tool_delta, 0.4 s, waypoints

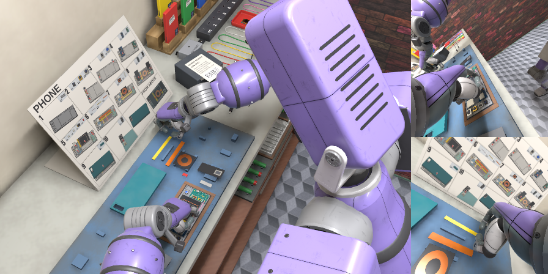R -105 1024 837, 0 100 -1, -85 0 53, 4, tips 17 33 106, 18 61 108, 6 43 74, -10 40 66. L -67 1027 523, -1 100 -2, -47 -2 -88, 0, tips 33 -78 94, 29 -110 121, 5 -40 64, -10 -38 59. Base. Camera 1057, 0 78 63, 100 0 0

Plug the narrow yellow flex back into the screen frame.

R497504503499500500499i500500500m500500500r500500499 L500502503499500500500t500499500i499503501m500500500r500500500 B500500500
